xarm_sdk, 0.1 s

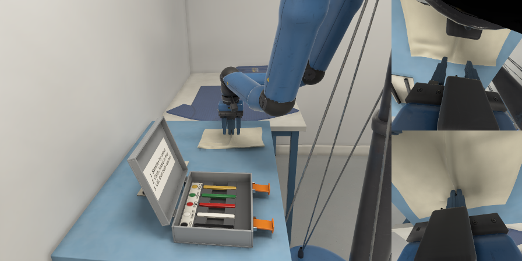R 495 -132 14, 0 0 -100, 87 49 0, 3. L 432 -30 70, 0 0 -100, -89 -46 0, 45. Base. Camera -148 932 579, 57 -72 -41, -80 -60 -7
right.set_servo_cartesian([494.7, -131.5, 14.4, 179.9, -0.1, 119.5])
right.set_gripper_position(25)
left.set_servo_cartesian([432.4, -30.3, 70.5, -179.9, 0.0, -62.6])
left.set_gripper_position(404)
base.move(0.0, 0.0, 0.0)

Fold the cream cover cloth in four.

right.set_servo_cartesian([494.0, -132.2, 13.0, 180.0, -0.2, 119.5])
right.set_gripper_position(22)
left.set_servo_cartesian([432.6, -30.2, 70.4, -180.0, 0.0, -62.5])
base.move(0.0, -0.1, 0.0)
